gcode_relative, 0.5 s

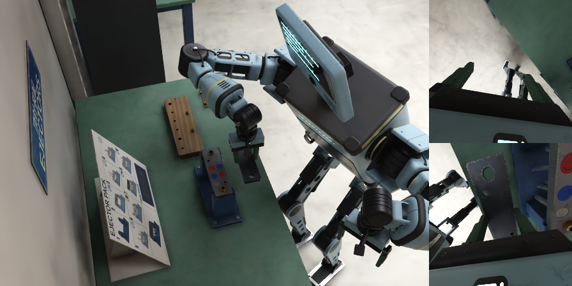R 342 -147 120, -1 0 -100, 90 -43 -1, 58. L 388 372 278, -1 0 -100, 17 -99 0, 110. Base. Camera 1078 646 1510, -38 -51 -77, -79 62 -1

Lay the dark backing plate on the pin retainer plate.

T1 G91 G1 X18.2 Y6.4 Z50.7 A-0.3 B-0.2 C1.3 S47.8
